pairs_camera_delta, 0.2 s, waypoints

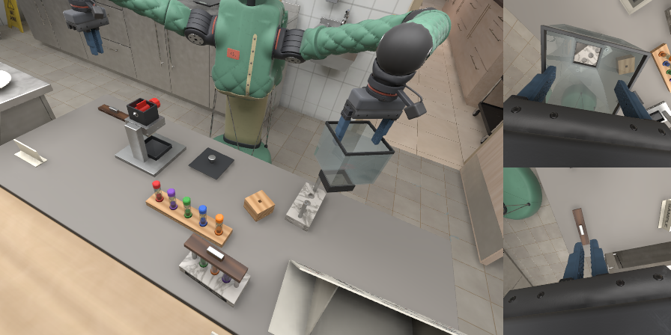R -519 -395 857, -12 70 71, -45 60 -67, 12. L 253 -68 611, -11 70 70, -98 4 -20, 94. Base. Camera 687, 12 -70 -70

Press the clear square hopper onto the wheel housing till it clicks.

R: position x=+0 y=+0 z=+0 rotation rx=+0.0 ry=+0.0 rz=+0.0 | L: position x=-47 y=-38 z=-9 rotation rx=+0.6 ry=-3.5 rz=-3.5 grip=+3 | base forward=+0 left=+0 turn_left=+0.0
